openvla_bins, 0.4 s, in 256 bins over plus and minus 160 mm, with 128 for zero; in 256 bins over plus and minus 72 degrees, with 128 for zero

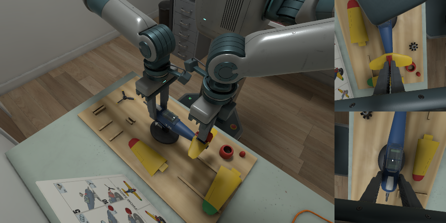R -30 -2 659, -2 62 79, -66 58 -47, 42. L 105 66 550, -2 62 78, 66 -58 47, 4. Base. Camera 1427, 2 -62 -79

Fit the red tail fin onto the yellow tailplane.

128 128 128 128 128 128 53 128 130 131 128 128 128 0 128 128 128
